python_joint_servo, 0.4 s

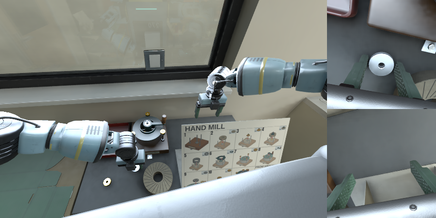R joints 112 48 -121 93 -82 68 -132, 486 -320 962, -2 -1 -100, -12 -99 1, 97. L joints 93 17 -122 100 75 -58 83, 365 65 814, 0 -1 -100, -12 -99 1, 47. Torso joints 506. Base. Head -12 45. Camera 108 -17 1434, 69 -15 -71, -21 -98 0
right.servo_j([1.961, 0.839, -2.119, 1.618, -1.437, 1.195, -2.310])
right.gripper.move(0.097)
left.servo_j([1.620, 0.290, -2.131, 1.748, 1.303, -1.009, 1.454])
left.gripper.move(0.047)
torso.move(0.506)
base.move(0.000, 0.000, 0.000)
head.move(-0.210, 0.785)

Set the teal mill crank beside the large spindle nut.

left.servo_j([1.637, 0.296, -2.119, 1.759, 1.331, -1.025, 1.433])
left.gripper.move(0.055)
head.move(-0.208, 0.785)
